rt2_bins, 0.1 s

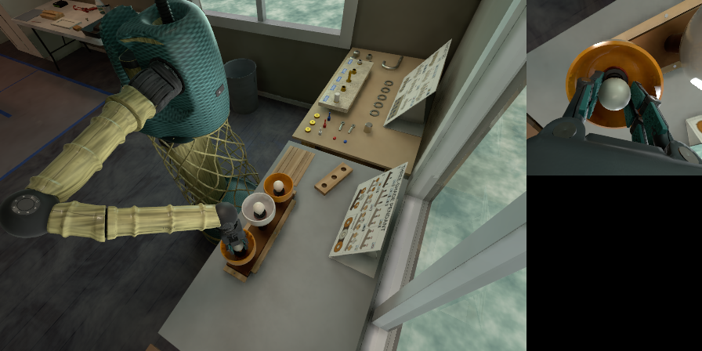R 482 -475 179, 2 -1 -100, 72 70 0, 45. Base. Camera 828 -752 1144, -33 51 -80, 90 43 -10

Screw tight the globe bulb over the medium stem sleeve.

0 128 128 128 128 129 88 166 128 128 128
